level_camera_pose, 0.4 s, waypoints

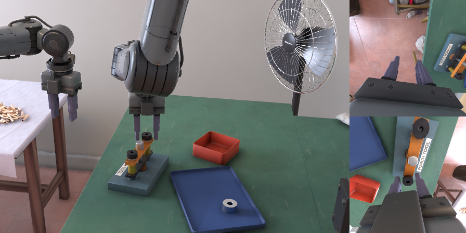R -62 600 1167, 0 100 0, -100 0 -8, 40. L -290 549 1178, 0 100 0, 96 0 -29, 44. Base. Camera 702, 1 42 91, 100 -3 0
R484650542500600500400500492040 L428637544500600500596500471044 B500500500

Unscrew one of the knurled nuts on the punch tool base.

R484650542500600500400500491016
